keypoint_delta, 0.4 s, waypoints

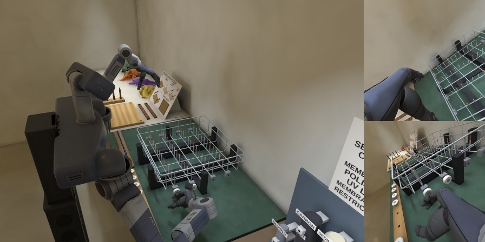R -39 900 875, -81 55 19, 32 15 94, 46, tips 15 16 124, 24 77 126, 6 77 125, -10 40 66, -21 39 60. L -188 540 1407, 0 100 0, -92 0 -39, 96, tips 15 12 123, 21 -106 124, 4 -106 125, -13 -107 122, -28 -104 102. Base. Camera 986, 0 48 88, 100 0 0

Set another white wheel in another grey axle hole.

R439476505567567450524544467t500500500i500500500m500500500r500500500l500500499 L500500500500500500500500500 B500500500
